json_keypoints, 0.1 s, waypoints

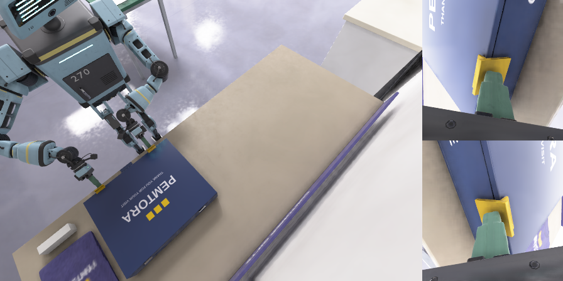R 546 -330 894, 76 0 -64, 64 1 76, 0. L 540 -14 896, 76 0 -65, -65 -1 -76, 0. Base. Camera 1147 -12 1850, -37 25 -89, 66 75 -6
{"right": {"points": [453.9, -330.0, 971.4, 539.1, -329.9, 886.4, 552.0, -329.7, 901.7]}, "left": {"points": [448.6, -14.2, 973.8, 533.4, -14.2, 888.2, 546.4, -14.1, 903.4]}, "base": [0.0, 0.0, 0.000]}

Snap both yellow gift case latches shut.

{"right": {"points": [457.5, -330.5, 968.9, 543.1, -331.0, 884.2, 556.1, -331.0, 899.8]}, "left": {"points": [452.3, -12.6, 973.5, 536.3, -12.6, 887.0, 551.2, -12.4, 904.6]}, "base": [0.9, 0.0, 0.000]}
